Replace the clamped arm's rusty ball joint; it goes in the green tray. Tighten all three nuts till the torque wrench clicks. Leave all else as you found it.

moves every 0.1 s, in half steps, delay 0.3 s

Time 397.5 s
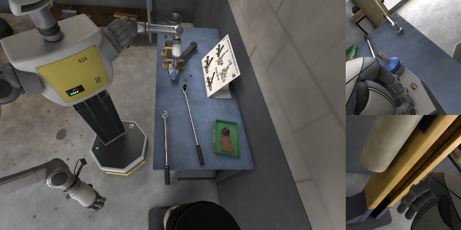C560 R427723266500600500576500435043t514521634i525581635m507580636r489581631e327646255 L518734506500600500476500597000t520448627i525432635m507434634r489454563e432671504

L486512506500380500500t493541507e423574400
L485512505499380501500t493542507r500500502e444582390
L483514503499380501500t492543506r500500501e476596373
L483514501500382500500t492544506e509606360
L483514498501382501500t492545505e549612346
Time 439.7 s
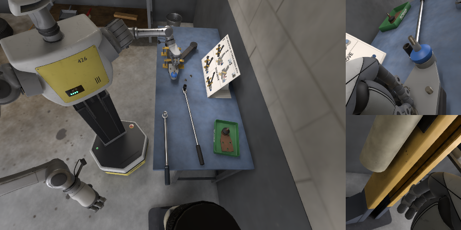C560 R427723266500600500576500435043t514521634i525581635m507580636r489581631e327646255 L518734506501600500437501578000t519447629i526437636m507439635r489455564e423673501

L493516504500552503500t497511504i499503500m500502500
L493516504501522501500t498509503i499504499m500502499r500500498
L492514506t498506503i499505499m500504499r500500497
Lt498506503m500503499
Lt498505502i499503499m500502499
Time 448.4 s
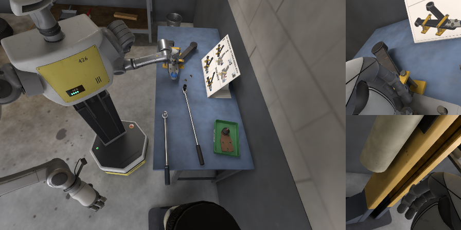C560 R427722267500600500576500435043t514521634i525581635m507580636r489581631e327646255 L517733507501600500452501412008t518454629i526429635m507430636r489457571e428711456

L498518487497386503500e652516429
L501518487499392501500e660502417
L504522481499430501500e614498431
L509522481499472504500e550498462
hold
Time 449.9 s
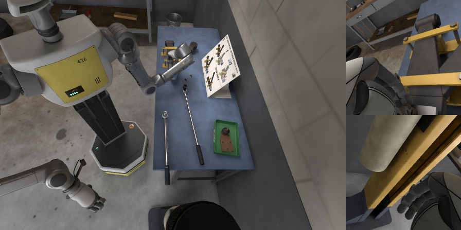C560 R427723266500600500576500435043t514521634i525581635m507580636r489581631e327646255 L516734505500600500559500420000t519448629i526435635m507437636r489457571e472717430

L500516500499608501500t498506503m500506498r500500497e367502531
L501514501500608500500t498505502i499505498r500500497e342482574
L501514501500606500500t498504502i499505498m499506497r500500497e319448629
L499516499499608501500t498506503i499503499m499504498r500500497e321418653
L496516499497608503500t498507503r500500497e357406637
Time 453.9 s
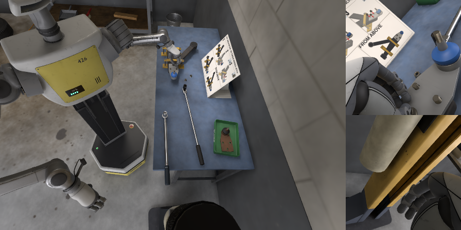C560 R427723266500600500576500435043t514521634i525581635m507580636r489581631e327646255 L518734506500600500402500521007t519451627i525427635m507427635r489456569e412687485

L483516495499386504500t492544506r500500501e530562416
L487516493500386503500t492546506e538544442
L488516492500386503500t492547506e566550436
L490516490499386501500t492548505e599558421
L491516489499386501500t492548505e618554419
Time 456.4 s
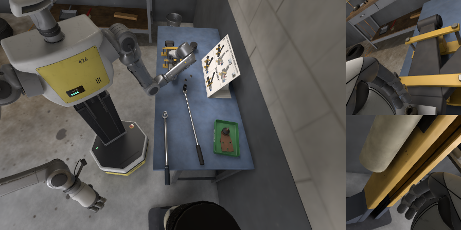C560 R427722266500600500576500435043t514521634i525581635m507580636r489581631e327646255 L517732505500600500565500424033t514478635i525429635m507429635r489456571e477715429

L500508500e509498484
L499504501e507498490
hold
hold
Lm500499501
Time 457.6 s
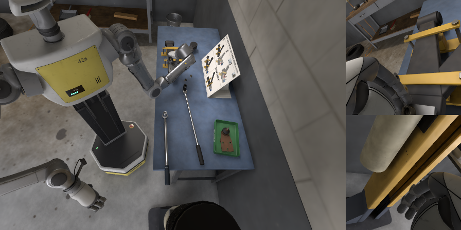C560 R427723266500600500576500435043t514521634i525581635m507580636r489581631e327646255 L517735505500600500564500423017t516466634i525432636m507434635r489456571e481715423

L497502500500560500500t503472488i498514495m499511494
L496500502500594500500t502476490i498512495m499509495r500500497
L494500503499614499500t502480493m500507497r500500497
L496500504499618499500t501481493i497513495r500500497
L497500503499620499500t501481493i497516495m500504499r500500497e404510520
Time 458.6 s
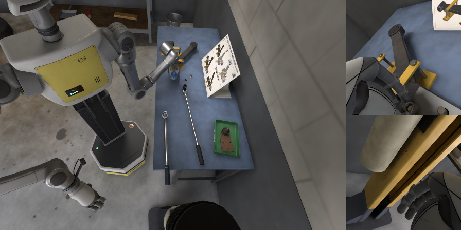C560 R427722267500600500576500435043t514521634i525581635m507580636r489581631e327646255 L515735507498600501442500419006t517458633i524428637m506443632r489456564e453719424

L512500478493624499500t500493497m500500501e426466637
L506500470493626499500t499497499m500501501r499498499e442456638
L502500463492628500500t499496499i503515496m500502500e464446634
L498496473494626500500t499498499i501507498m500500499r500499498e464422652
L492500476493624502500t499495498r500500499e463394665
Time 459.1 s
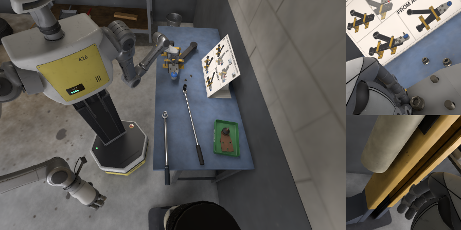C560 R428722268500600499576500435043t514521634i525581635m507580636r489581631e327646255 L516735511499600504400499507000t519448629i520435635m506443632r489454561e440713454

L482500481496622502500t500495498i501505498m500498500e482380656
L478500485496620502500t500496499i501504499m500498501e517378637
L476500488497620503500t500496499r500500501e543382615
L474500495497618503500t500495499e561388593
L480502501497610503500t501491497e570400571
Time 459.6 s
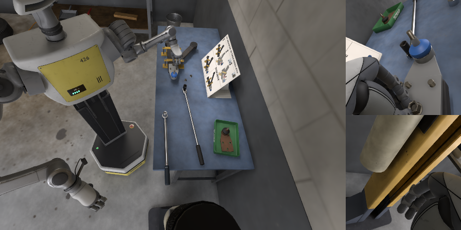C560 R428723266500600500576500435043t514521634i525581635m507580636r489581631e326646255 L520735507501600502460498592000t518455632i524438634m506443632r489453559e438688492

L485502505497572503500t501490497m500500501e549436541
L489502503497530503500t501490497i499505498m500499501
Lt501492498i499504499
hold
Lt501494498i500504499
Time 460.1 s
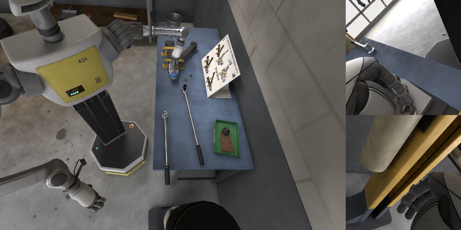C560 R427723266500600500576500435043t514521634i525581635m507580636r489581631e327646255 L518735505501600500541499591008t516462634i526435636m506441633r489453560e450669507

Lt500498500i500501500
L492502503501496501500t500500499i500500499
L492502503501488501500t500501500i500499500m500499500
L493500504500474500500i500499500
L494500503500438500500t500501500i500498500m500499500
L494500503500404500500t500502500i500496500m500497500
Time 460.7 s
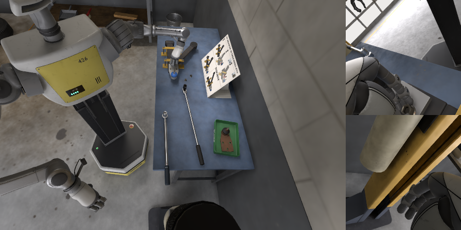C560 R427723266500600500576500435043t514521634i525581635m507580636r489581631e327646255 L517735506500600500540500592011t516464634i526435635m506440634r489453560e449669507

L493502502500386500500t499505500i500492500m500493500r500501503
L494502503499382499500i500492501m501492500r500503506
L496500502499380499500i500493500m501493500r500503507
L497500500500380497500t500501500r500502507e403558422
L497502500501380499500i500497500m500498501r500501505
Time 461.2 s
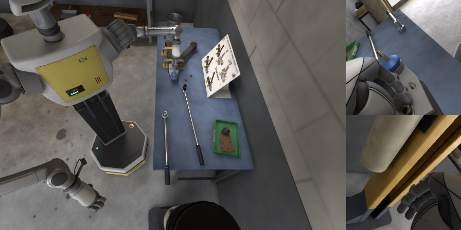C560 R427723266500600500576500435043t514521634i525581635m507580636r489581631e327646255 L517735506499600501472499596020t515468634i526431635m506433634r489454562e431676501

L499502499501380499500i500502500e437580392
L498500496501382499500m500501501r500500502e467592375
L500502492500382497500i500504500
L498502482499380499500t502488498i500501500m500502500e520592368
L499502469497378500500t502483496i499503499m500504498r500500497e527568399
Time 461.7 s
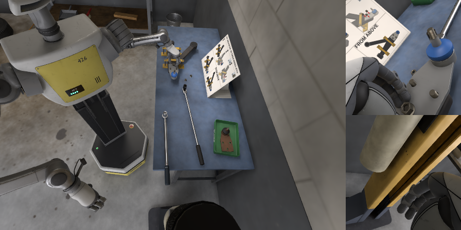C560 R427723267500600500576500435043t514521634i525581635m507580636r489581631e327647255 L516735507499600501403499524032t514476635i526426635m507428635r489457570e413693479

L507502460497378497500t502482496i499503499m500506498e547558415
L518502454497380494500t500502500i500500501m500500501r500500501e588568404
L509502481500380500500i501503500e617566405
L508504491499380501500t498509502i501505500e636554417
L506504500499380501500t499504501i501507499m500499500e644536435
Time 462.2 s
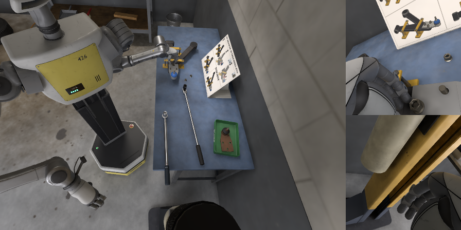C560 R427722267500600500576500435043t514521634i525581635m507580636r489581631e327646255 L515735507500600501429500430015t517461632i524426635m507433634r489457569e422710454

L501502501499380501500t500501500i501506499
L500500503500380503500m500500499e660506450
L501500499502384504500t500499500i500499500e675492437
L501500496502422504500e630486447
L501502493499466504500m499505498
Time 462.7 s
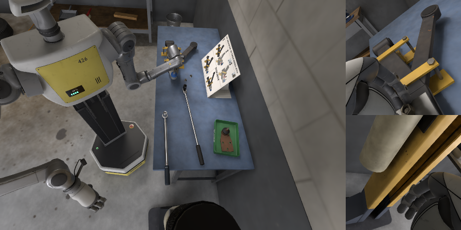C560 R427723266500600500576500435043t514521634i525581635m507580636r489581631e327646255 L516735506502600499525499403024t515470634i526431635m507428636r489457572e457718437

Lm498510497
Lm498513497
Lt500498500i500501500m498507497
Lt501495500i500505500m498505498e505500491
L497500494500500500500m498504498e508500486
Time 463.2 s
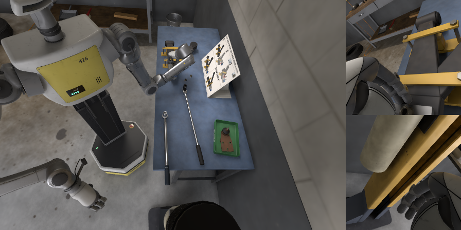C560 R428723267500600500576500435043t514521634i525581635m507580636r489581631e327646255 L517735506500600500564500424028t515469634i526430635m508421637r489457572e474716431

L497500497500502500500t501495500i500505500m499504498e505500489
Lt501495500i500504500m499504498
L496500499499508501500t501489497i499505499m499510497r500500499
L496500499499522501500t502477491i498511496m498516495r500500497
L496500499500556500500t504467484i497516493m498521492
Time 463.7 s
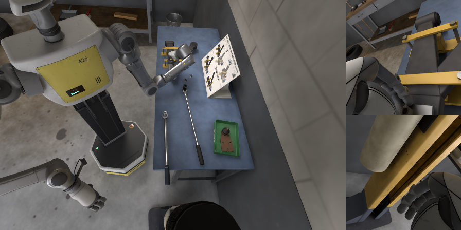C560 R428723266500600500576500435043t514521634i525581635m507580636r489581631e327646255 L517735505500600500563500422022t516465635i526435636m508419637r489457572e475716429

L494500500500592500500t504468485r500500497
L492500500500612500500t503468485i497514494m499519493r500500497e365512524
L489498503500616500500t503470486r500500497e353500545
L490496507500618497500t503471486m500507498r500500497e327476596
L492496509500618497500t503471486m500506498r500499497e304436650
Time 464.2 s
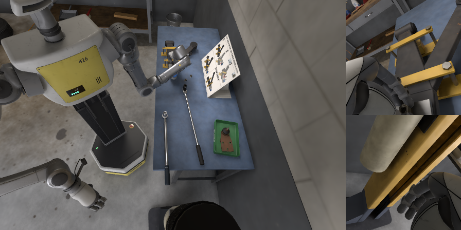C560 R428723266500600500576500435043t514521634i525581635m507580636r489581631e327646255 L518736505499600500520500402007t517459633i526439634m506432632r489457568e456719431

L490498507499616499500t503474488i497511495r500499497e318406667
L492498509496614499500t502477490i498510496m500504498r500499497e363394648
L495498509496616499500t502481492i498508497m500502499r500499497
L496498510497616497500t502481492i498509497m500503499e436380632
L497498509499618499500t502480492i497509497m500504499r500499498e469372635
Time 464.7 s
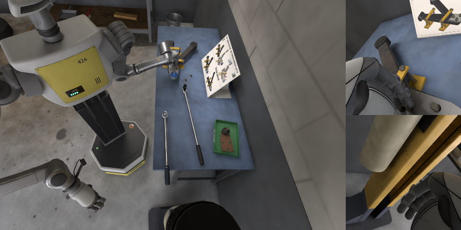C560 R427723266500600500576500435043t514521634i525581635m507580636r489581631e327646255 L517736505499600501427500432007t517459633i526438634m506433632r489456563e416704463

L499500510499618499500t502479491i497510496r500498499e505378629
L499500510497618500500t502478491i498513496m500507498e544426593
L502498510497616500500t502478491e576486550
L504500507497618500500t502478491i498514495e595498542
L504500504497620500500t502479491e605474555
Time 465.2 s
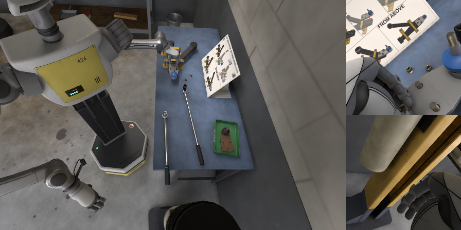C560 R427723266500600500576500435043t514521634i525581635m507580636r489581631e327646255 L516736505499600501404499528007t517459633i525437635m506432633r489454560e411677493

L504498501499620501500t502480492i497511496m500506498
L504498501499620501500t502481492i497509496m500505498
L506500500499618501500t502481493i497509497
L504498498500616503500t502482493m500504499e606454534
L503498497500582503500t502482493i498509497
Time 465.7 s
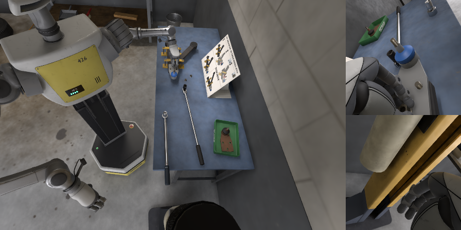C560 R427723267500600500576500435043t514521634i525581635m507580636r489581631e327646255 L516736506501600501475500597007t517459633i526439635m507433633r489453560e436671505

L501498496500538503500t502482493
Lt502483494m500503499
Lt502483494i498508497
Lt501486495i498507497m500502499
Lt501494498i499503499m500501500
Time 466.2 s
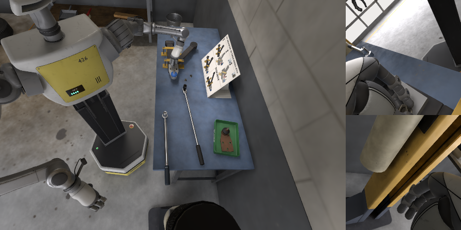C560 R428723267500600500576500435043t514521634i525581635m507580636r489581631e327646255 L517736506500600500541500591008t517460633i526439635m507433633r489453560e450665509

L501500496500498500500t500500499i500499500m500499500
L501500496500490500500t500501500
L500498497500480500500i500499500m500499500
L500500497501448499500i500498500m500499500
L500500500501410499500t500501499i500497500m500497500
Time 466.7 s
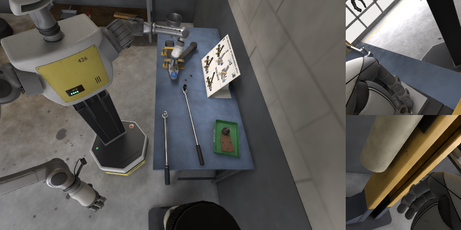C560 R427723267500600500576500435043t514521634i525581635m507580636r489581631e327646255 L517736506499600500539500592011t516462634i525439635m507432633r489453560e450665509

L497500500499388499500t500502499i500495500m500496500
L497500500499382499500t500502499i500495500m500498500
L497500500500380497500i500495500e393566432
L497500500501380499500i500496501m500502500e398578413
L496502499501380499500i500498501m500502500
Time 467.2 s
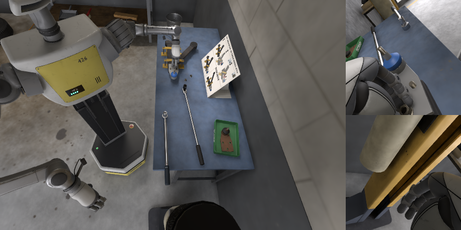C560 R427723266500600500576500435043t514521634i525581635m507580636r489581631e327646255 L517736506499600500466499594018t516465633i526434635m507429633r489453560e432671505

L497502497501382499500t499503501i500496501m500497502r500502505
L498502496500382497500i500498500m500499502r500504511
L500500497503382497500r500502508e485598373
L501502499503382497500r500501506
L501502499503384500500e559610350
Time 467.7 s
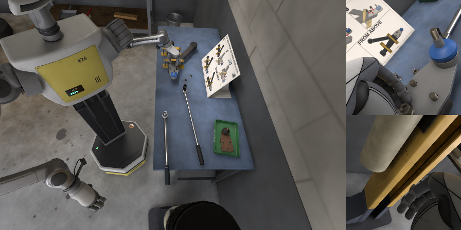C560 R427723266500600500576500435043t514521634i525581635m507580636r489581631e327646255 L516735506499600499402499518024t515469634i526430635m507428635r489455565e412689482

L500502500501384501500
L501504499501382501500
L500504500503382503500
L499502499502380504500
L500502500502380504500
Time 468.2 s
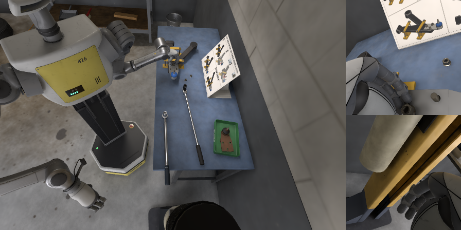C560 R427723266500600500576500435043t514521634i525581635m507580636r489581631e327646255 L516735506501600499434500425024t515470634i526429635m507429635r489456571e426713448

L503502500502380504500i500500501
L503500503502382504500t500499500
L503500503502382504500e677478447
L501502499500414506500e646474448
L501502493499458504500m500504499
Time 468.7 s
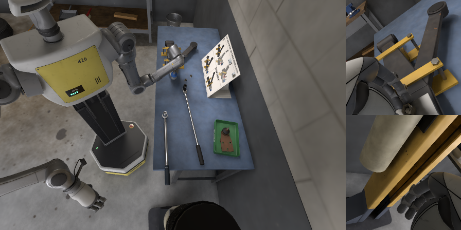C560 R427723266500600500576500435043t514521634i525581635m507580636r489581631e327646255 L516735506502600500531499405025t515470634i526429636m507427636r489456571e461719431

L497502494m499509498
Lm498511497
Li500502500m498509497
Lt501496500i500506499m498506497
L500502494499502501500i500507500m499505498e510498487
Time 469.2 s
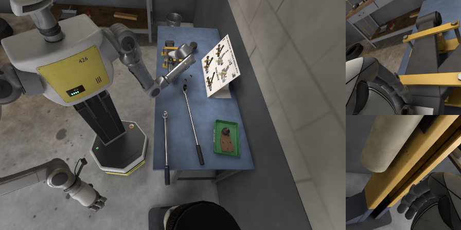C560 R427723267500600500576500435043t514521634i525581635m507580636r489581631e327646255 L517735506501600500565500424027t515469634i526429636m509422637r489456571e479715425

Li500506500e514496480
L497502497500502500500t501496500m499505498e514496480
L497502497500508500500t500493498i499504498m498509497e509498478
L497502497499518501500t502480493i498510496m498515495r500500497e506500473
L496502499499548501500t503469486i497517493m498521492
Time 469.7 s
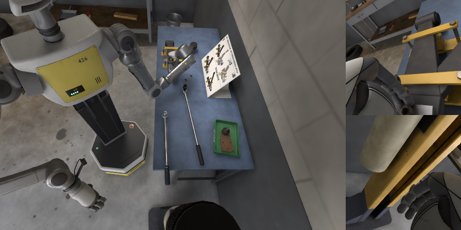C560 R427723266500600500576500435043t514521634i525581635m507580636r489581631e327646255 L517735506500600500563500423022t516466634i526436636m508420637r489456571e481715422

L496502499500584500500t504468486i497518493m499522492r500500497
L493500499500610500500t503469486r500500497
L490500499500618500500t503470486i496518492m499515494r500500497
L493500502499618499500t503471487m499509496r500499497e396510520
L497500503497620500500t502474489m500499501r500499497e441504513
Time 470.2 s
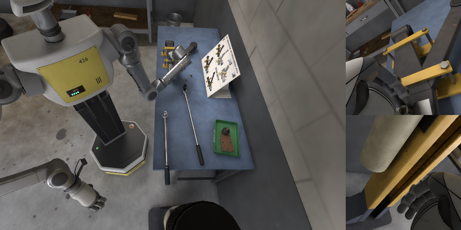C560 R428723266500600500576500435043t514521634i525581635m507580636r489581631e327646255 L517736505500600500515500401012t517462633i527435636m507433633r489456567e468718419

L504502501499620499500t502476490i495523492m500499501r500499497e481500515
L510502495497622497500t502478491i495523492m500498501r500499497e481500540
L512500490497622497500t501483492i496523492e452494584
L512500484496624499500t500486494i499522493m500499501r500499498e431484617
L511500480494624500500t500487494i501522493m500501500r500499499e429470634
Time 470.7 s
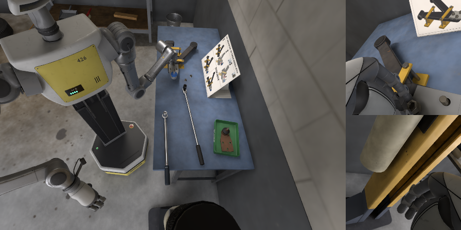C560 R427722267500600500576500435043t514521634i525581635m507580636r489581631e327646255 L514736508499600502424500435004t518454631i524428637m506439631r489455562e453719426

L509500473492624500500t500490496m500502500r500499499e441456639
L505500466492626500500t499496499e462450634
L502500460492628500500t498501501i503512496m500499501r500499498e474438635
L496502469496622502500t498505503i501508497m501496502e469412649
L491496495501470499500t499497499i500512495m501500500e503518465
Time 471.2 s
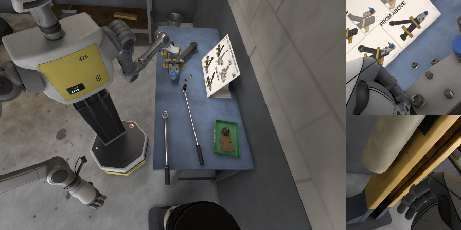C560 R427722268500600499576500435043t514521634i525581635m507580636r489581631e327646255 L517735510500600503405499533000t520444627i523437635m506440631r489454560e439711459

Lt499493498i499514496r500500501
Lt499494498m500503499
Lt499495498
Lt499494498i497515495m499503500
L489498498t499495498m500502500
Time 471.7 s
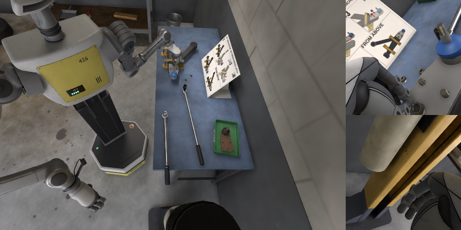C560 R427723266500600500576500435043t514521634i525581635m507580636r489581631e327646255 L519734509502600504409500541000t520446629i526438636m507439632r489453560e439710462

L489482498t498503501i498508497m500498501r500502503
L487468496499490501500t496516504i499498498m500492502r500501505
L487460493499466501500t496522505i501490500m500490503r500502508
L491468492499440499500i501489500m500492502e511524442
L494478489499420499500r500501505e523534414
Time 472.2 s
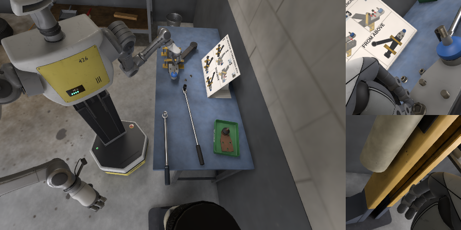C560 R428723266500600500576500435043t514521634i525581635m507580636r489581631e327646255 L518731509501600504408500538000t519450630i525440635m507437633r489454562e439710463

L497484489500416497500r500501504e532534404
L497486489501424499500e536526415
L496490493501442499500e532516434
L496496499500468500500
hold
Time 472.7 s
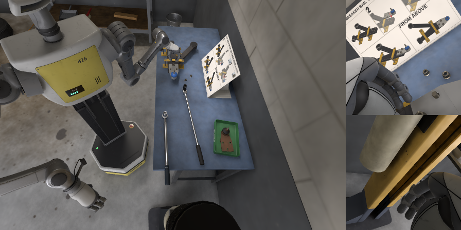C560 R427723266500600500576500435043t514521634i525581635m507580636r489581631e327647255 L517725506501600503403502477023t515469635i526429635m507430635r489456571e444717444

L500500503
hold
hold
hold
L501500501
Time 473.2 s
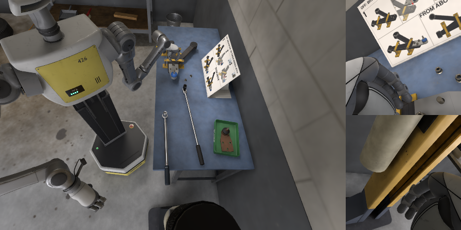C560 R427723266500600500576500435043t514521634i525581635m507580636r489581631e327646255 L516724506501600503407502464023t515469635i526429635m507430635r489456571e446718439

L501500501
hold
hold
R499496501 L499498501
R499486501e500488500 L499486501e501488499
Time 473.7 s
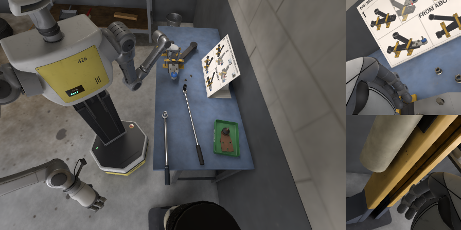C560 R427723266500600500576500435043t514521634i525581635m507580636r489581631e327646255 L517724505501600503407502464023t515469635i526429635m507430635r489456571e446718439

R499468501e500470500 L499468501e501470499
R499454501e500456500 L499454501e500456500
R499450501e500452500 L499452501e500454500
R499456501e501456499 L499456501e500456500
R499468501e501466501 L499468501e500464497
hold
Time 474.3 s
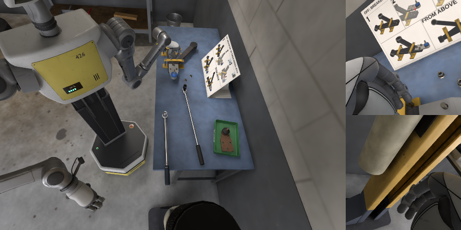C560 R427715266500600500576500435043t514521634i525581635m507580636r489581631e327639255 L517716505501600503407502464023t515469635i526429635m507430635r489456571e447710439

hold
hold
hold
hold
B498500498
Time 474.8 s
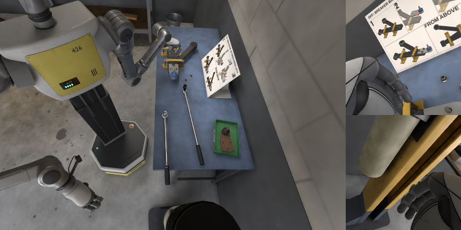C560 R427711266500600500576500435043t514521634i525581635m507580636r489581631e327635255 L517712505501600503407502464023t515469635i526429635m507430635r489456571e446706439

B492494492
B481485482
B469475472
B459469464
B453464458
B451463456
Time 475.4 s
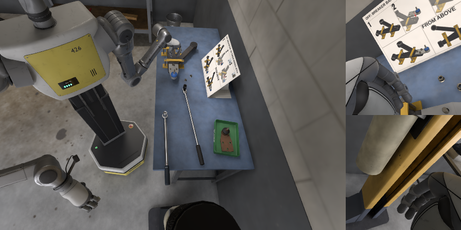C560 R419711267499600500574501433043t514521634i525581635m507580636r489581631e312634260 L516713503500600503406501467023t515469635i526429635m507430635r489456571e440706439

L504502501 B454464458
B460469464
B470476472
B481486483
hold
